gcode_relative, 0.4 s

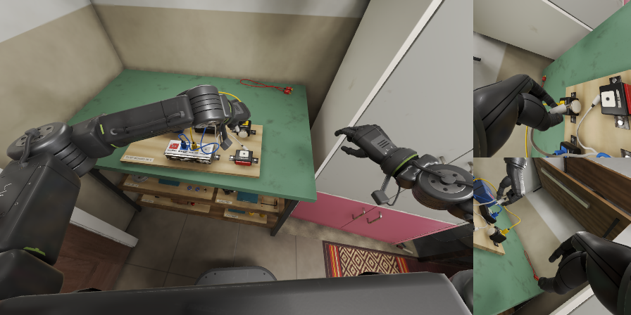R 429 -299 180, 69 11 -72, 60 46 65, 19, tips 13 18 104, 13 61 106, 5 37 62, -8 33 55, -18 33 50. L 533 -23 151, 40 13 -90, -50 86 -10, 2, tips 13 -29 104, 14 -49 105, 5 -38 53, -8 -35 47, -18 -35 43. Base. Head -3 53. Camera 127 -5 532, 60 -3 -80, -5 -100 0

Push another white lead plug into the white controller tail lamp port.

T2 G91 G1 X-7.0 Y48.6 Z-0.7 A9.8 B-9.9 C-8.3 S0.0
